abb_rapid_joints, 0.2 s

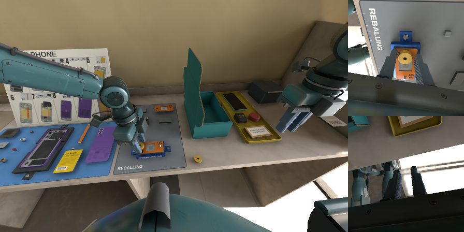R joints 114 82 -91 127 107 -106 48, 316 -336 955, -1 -1 -100, 0 -100 1, 20. L joints 123 26 -128 116 113 -54 151, 381 83 841, -2 -11 -99, 98 -21 0, 34. Torso joints 276. Base. Head -6 42. Camera 112 -8 1210, 74 -7 -67, -10 -99 0
T_ROB_R: MoveAbsJ [114.0,81.8,-91.3,126.9,106.7,-106.4,47.6], vmax, fine, tool0;
T_ROB_R: g_MoveTo 19.8;
T_ROB_L: MoveAbsJ [122.6,26.4,-127.8,116.1,113.1,-54.0,150.6], vmax, fine, tool0;
T_ROB_L: g_MoveTo 33.8;
Set_torso [275.7];
Set_base [0.0,0.0,0.0];
Set_head [-5.7,42.4];

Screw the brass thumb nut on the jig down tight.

T_ROB_R: MoveAbsJ [113.9,81.9,-91.4,127.0,106.5,-106.2,47.6], vmax, fine, tool0;
T_ROB_L: MoveAbsJ [124.4,21.1,-128.8,115.0,113.1,-56.5,153.8], vmax, fine, tool0;
Set_torso [277.0];
Set_head [-5.8,42.3];
